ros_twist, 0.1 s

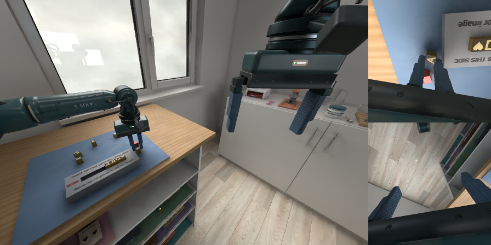R 327 -132 243, 0 0 -100, 0 100 0, 110. L 498 216 35, 0 0 -100, -49 87 0, 17. Base. Camera 120 5 358, 88 5 -48, 6 -100 0

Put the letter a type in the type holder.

right_twist: {linear: {x: 0.000, y: 0.000, z: 0.000}, angular: {x: 0.00, y: 0.00, z: 0.00}}
right_gripper: {position: 0.110}
left_twist: {linear: {x: 0.000, y: 0.001, z: 0.034}, angular: {x: 0.00, y: 0.00, z: 0.00}}
left_gripper: {position: 0.009}
cmd_vel: {linear: {x: 0.000, y: 0.000}, angular: {z: 0.00}}
